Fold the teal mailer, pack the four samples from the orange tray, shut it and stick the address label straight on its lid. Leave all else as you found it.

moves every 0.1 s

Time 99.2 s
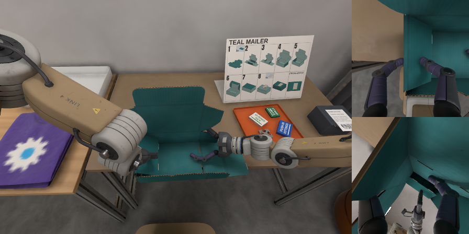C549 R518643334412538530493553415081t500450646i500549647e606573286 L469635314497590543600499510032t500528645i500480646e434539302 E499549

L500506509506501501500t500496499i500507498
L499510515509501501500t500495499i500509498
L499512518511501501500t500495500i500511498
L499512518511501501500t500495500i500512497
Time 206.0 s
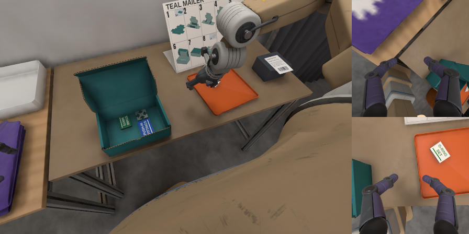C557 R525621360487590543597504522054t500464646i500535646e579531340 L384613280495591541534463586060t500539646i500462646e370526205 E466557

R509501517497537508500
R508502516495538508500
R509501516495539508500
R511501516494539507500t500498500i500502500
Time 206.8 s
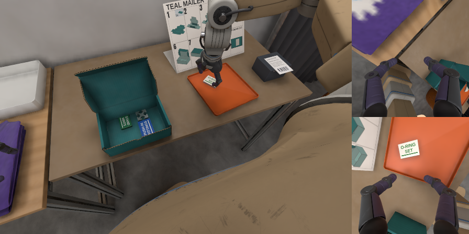C557 R534624375509596528558518421061t500461646i500538646e574533342 L385614280495591541534463586060t500539646i500462646e371525205 E466557

R510501516494537507500e491501502
R510501516494537508500t500498500
R511501517495538508500i500501500
R512502517495538508500t500498500i500503500
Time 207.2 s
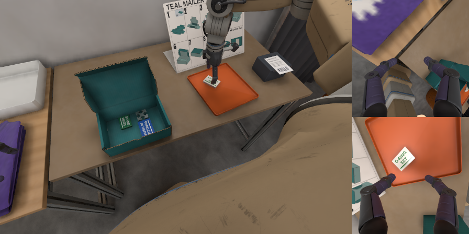C557 R538625382509599514506514401066t500458646i500541647e571535343 L385614280495591541534463586060t500539646i500462646e371525205 E466557

R512502517494539508500e486502501
R511502516494538507500
R511500517495537507500
R511501515495536507500
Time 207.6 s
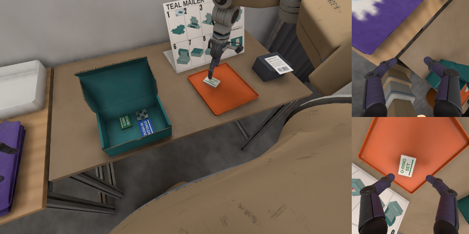C557 R542626388504600503457504410070t500456646i500543647e566537343 L385613280495591541534463586060t500539646i500462646e371525205 E466557

R507500509498522505500
R503499502500508502500
hold
hold
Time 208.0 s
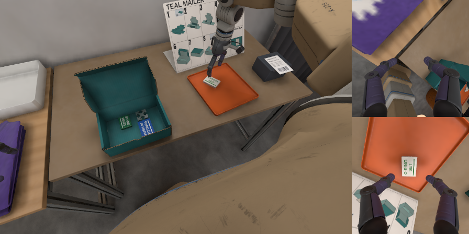C557 R544627391500600500440500420070t500456646i500543647e564539344 L385613280495591541534463586060t500539646i500462646e371525205 E466557

hold
hold
R501510499
R501522499
R501528499
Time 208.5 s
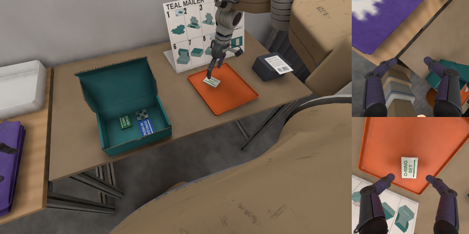C557 R544631391500600500440500420070t500456646i500543647e562542344 L385613280495591541534463586060t500539646i500462646e371525205 E466557

R501526499
R501522499
R500517499
R500514499
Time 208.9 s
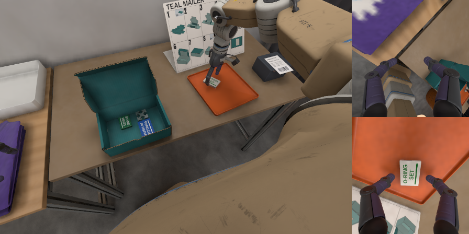C557 R544642391500600500440500420070t500456646i500543647e558549343 L385613280495591541534463586060t500539646i500462646e371525205 E466557

R500512498500499500500
R501506498
hold
R501498497
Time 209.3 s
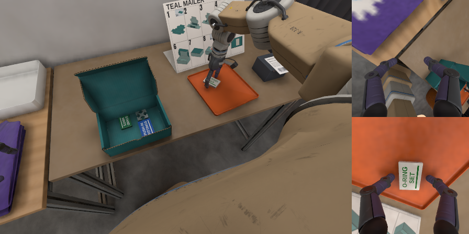C557 R544645391500600499441499419070t500456646i500543647e555552343 L385613280495591541534463586060t500539646i500462646e371525205 E466557

Rt500512500i500488500
hold
Rt500512500i500488500
Rt500511500i500488500
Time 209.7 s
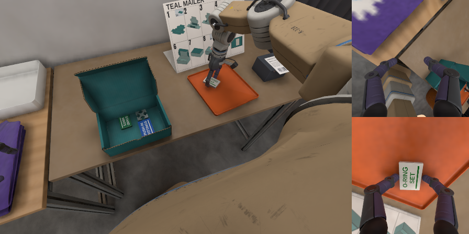C557 R544645391500600499441500419049t500468646i500533647e556552343 L385613280495591541534463586060t500539646i500462646e371525205 E466557

Rt500508498i500490497
Rt500517495i500474492
Rt500526489i500460483
Rt500528489i500459482
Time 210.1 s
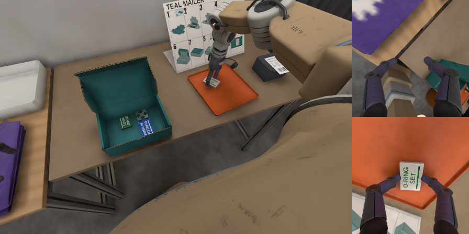C557 R544645391500600499441500419043t500472646i500531646e555552343 L385613280495591541534463586060t500539646i500462646e371525205 E466557

Rt500529489i500458482
Rt500528489i500458481
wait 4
R501498497
R501498496
hold
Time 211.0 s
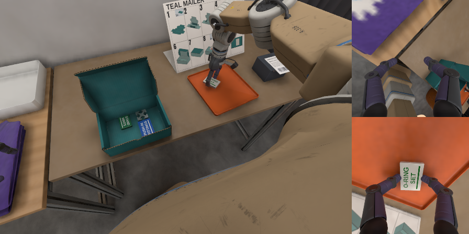C557 R544645391500600500441500420042t500472645i500531646e556551343 L385613280495591541534463586060t500539646i500462646e371525205 E466557

hold
hold
R500488498
R500476498
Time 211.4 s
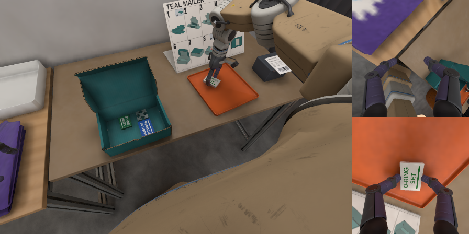C557 R544644391500600500441500419042t500472645i500531646e557550343 L385613280495591541534463586060t500539646i500462646e371525205 E466557

R501467497
R500461496500499500500
R498459493501491499500
R495461489501482498500
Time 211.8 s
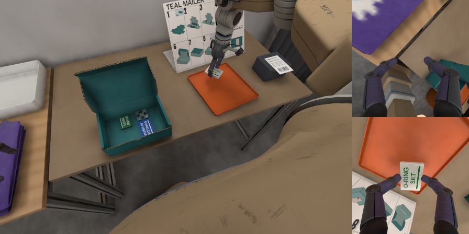C557 R543627390501600501448502415042t500472645i500531646e564540344 L385613280495591541534463586060t500539646i500462646e371525205 E466557

R493472485501472497500
R491486482501466497500
R490494481502463497500e507488498
R490497482502463497500
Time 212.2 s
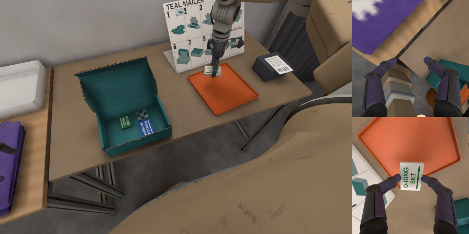C557 R539622384504600505495506400042t500472645i500531646e570533343 L385614280495591541534463586060t500539646i500462646e371526205 E466557

R490497482502463497500
R490498482502463497500
R490497482502464497500
R490497482502464497500
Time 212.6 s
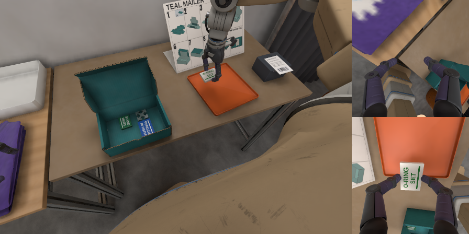C557 R535621377504599511547508412042t500472645i500531646e573531342 L385614280495591541534463586060t500539646i500462646e371526205 E466557

R490497482502463497500
R490498482502463497500
R490498482502463497500
R490497482502463497500
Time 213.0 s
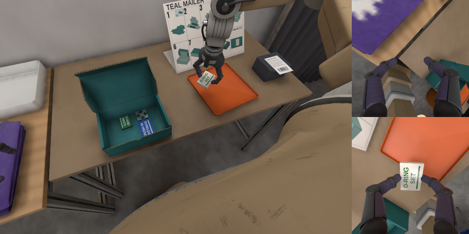C557 R531621371502599516583507444042t500472645i500531646e575529341 L385614280495591541534463586060t500539646i500462646e371525205 E466557

R490497482502463497500e501494499
R490498482502463497500e500493499
R489497481502463497500
R486497476502463497500
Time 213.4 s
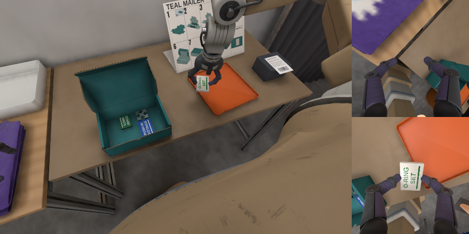C557 R526620362497598519600503502042t500472645i500531646e575526341 L385613280495591541534463586060t500539646i500462646e371525205 E466557

R477497467502465497500
R469497458502470498500
R461496450501482499500
R457496448e440492502
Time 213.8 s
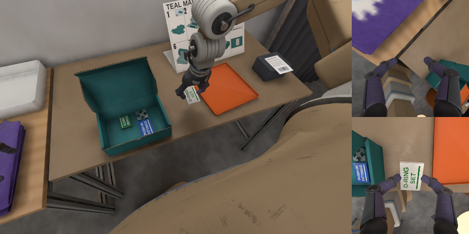C557 R512619344492598520593500536042t500472645i500531646e565525342 L385613280495591541534463586060t500539646i500462646e370525205 E466557

R453497451499499500500
R452498458
R450499466
R447499472
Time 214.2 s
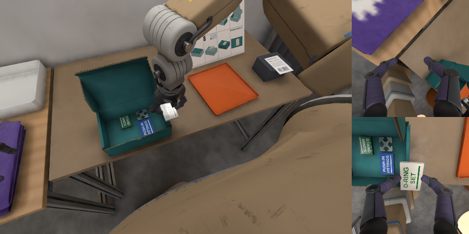C557 R491619328493598519593500536042t500472645i500531646e538523340 L385613280495591541534463586060t500539646i500462646e371525205 E466557

R446499476
R448499478
R448500478
R450501479
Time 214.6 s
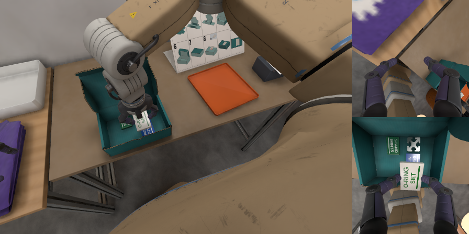C557 R471619320493598519593500536042t500472645i500531646e516525330 L385613280495591541534463586060t500539646i500462646e371525205 E466557

R455508483
R465518489
R479529497
R493535503
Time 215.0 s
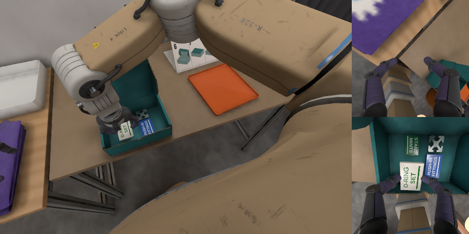C557 R455629315493598518593499536042t500472645i500531646e504532320 L385613280495591541534462586060t500539646i500462646e371525206 E466557

R500535506
R501530505
R501523503
R502516501
